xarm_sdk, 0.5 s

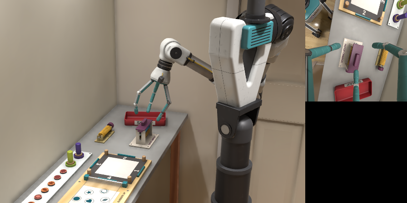R 486 -67 146, 13 32 -94, 97 17 19, 94, tips 0 -53 200, 47 27 200, -47 27 200. Base. Camera -744 1155 898, 65 -66 -37, -71 -70 1
arm.set_servo_cartesian([486.1, -67.1, 146.4, 168.3, -16.4, 103.5])
arm.set_gripper_position(458)
arm.move_thumb(0.0, -52.6, 199.8)
arm.move_index(46.6, 27.1, 199.8)
arm.move_middle(-46.7, 27.1, 199.8)
base.move(0.0, 0.0, 0.0)

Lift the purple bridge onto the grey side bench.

arm.set_servo_cartesian([530.9, -80.4, 121.3, 174.0, -0.1, 117.0])
arm.set_gripper_position(245)
arm.move_thumb(0.0, -28.8, 199.8)
arm.move_index(26.1, 15.4, 199.8)
arm.move_middle(-26.2, 15.4, 199.8)
base.move(0.0, 0.1, 0.0)
